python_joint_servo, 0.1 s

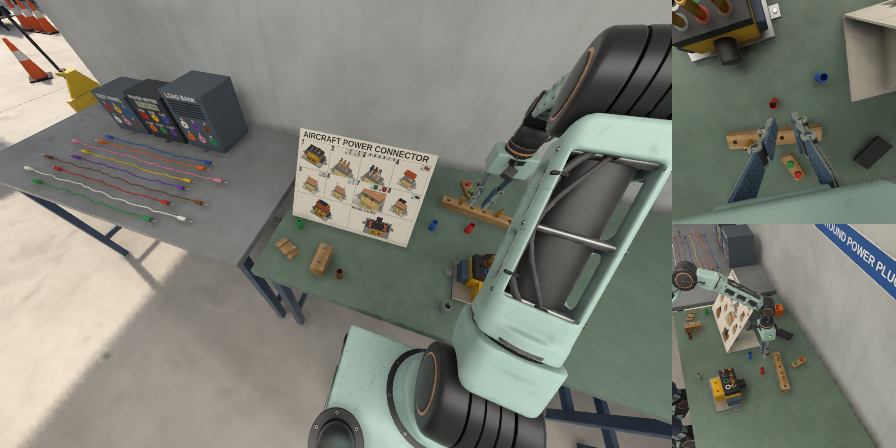R joints 3 39 -13 83 9 60 -17, 581 -107 133, -2 0 -100, 0 100 0, 26. Torso joints 370. Base. Camera -11 160 656, 55 20 -81, 33 -94 0
arm.servo_j([0.048, 0.681, -0.219, 1.446, 0.157, 1.054, -0.305])
arm.gripper.move(0.026)
torso.move(0.370)
base.move(0.000, 0.000, 0.000)

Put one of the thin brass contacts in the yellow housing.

arm.servo_j([0.045, 0.818, -0.205, 1.226, 0.168, 1.125, -0.265])
